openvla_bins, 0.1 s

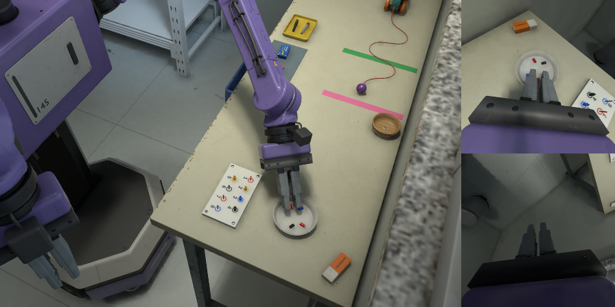R -204 140 492, 15 74 65, 82 -46 33, 11. L 121 97 817, 14 99 7, -98 15 -11, 11. Camera 740, 0 -59 -81

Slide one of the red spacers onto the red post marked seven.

128 128 128 128 128 128 31 128 128 128 128 128 128 17
